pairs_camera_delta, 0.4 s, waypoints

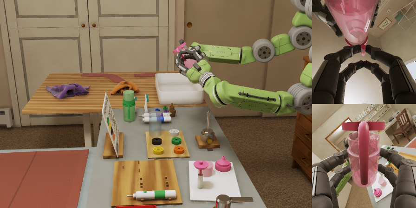R 135 -178 1499, -22 27 -94, -77 54 34, 53, tips 18 -34 146, 18 35 146, -18 35 146, -18 -34 146. L 105 -185 1429, -50 -60 63, -79 62 -3, 3, tips 18 8 146, 18 -11 146, -18 -5 145, -18 5 145. Base. Camera 1517, 0 -94 -35

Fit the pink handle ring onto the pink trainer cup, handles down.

R: position x=+1 y=-1 z=+0 grip=-15 thumb thumb_x=+0 thumb_y=+22 thumb_z=-6 index index_x=+0 index_y=-33 index_z=-10 middle middle_x=+0 middle_y=-33 middle_z=-10 ring ring_x=+0 ring_y=+33 ring_z=-10 | L: position x=+5 y=+7 z=+1 rotation rx=+0.5 ry=-0.4 rz=+0.3 grip=-3 thumb thumb_x=+0 thumb_y=-14 thumb_z=-7 index index_x=+0 index_y=+22 index_z=-11 middle middle_x=+0 middle_y=+18 middle_z=-10 ring ring_x=+0 ring_y=-18 ring_z=-10 | base forward=+0 left=+0 turn_left=+0.0
